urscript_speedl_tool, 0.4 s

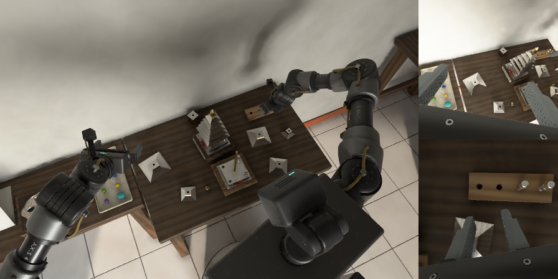R 238 1192 798, -22 93 29, 81 0 59, 37. L -270 779 400, 7 65 76, 100 0 -9, 110. Base. Camera 2095, -1 88 47, 100 2 0

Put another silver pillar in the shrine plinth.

speedl(in_tool([0.048, 0.130, 0.069, -0.18, 0.01, 0.46]), a=5) # right
rq_move(168) # right
speedl(in_tool([0.000, 0.000, 0.000, 0.00, 0.00, 0.00]), a=5) # left
rq_move(0) # left
set_base([0.000, 0.000, 0.000])
